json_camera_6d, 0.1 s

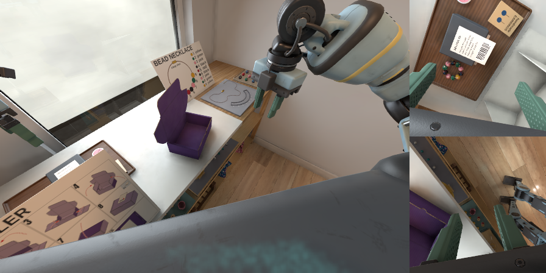R 174 -82 428, 1 66 75, 54 63 -56, 43. L -492 -5 397, -1 65 76, 92 31 -26, 104. Base. Head -13 49. Camera 1422, 0 -65 -76
{"right": {"position": [0.174, -0.082, 0.428], "rotation": [0.839, -0.414, 0.354, 0.544, 0.627, -0.558], "gripper": 0.043}, "left": {"position": [-0.492, -0.005, 0.397], "rotation": [0.401, -0.693, 0.599, 0.916, 0.307, -0.257], "gripper": 0.104}, "base": [0.000, 0.000, 0.000], "head": [-0.220, 0.860]}

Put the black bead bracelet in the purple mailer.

{"right": {"position": [0.173, -0.082, 0.427], "rotation": [0.839, -0.415, 0.353, 0.544, 0.627, -0.558], "gripper": 0.043}, "left": {"position": [-0.525, 0.048, 0.413], "rotation": [0.326, -0.738, 0.591, 0.946, 0.253, -0.205], "gripper": 0.104}, "base": [0.000, 0.000, 0.000], "head": [-0.221, 0.859]}
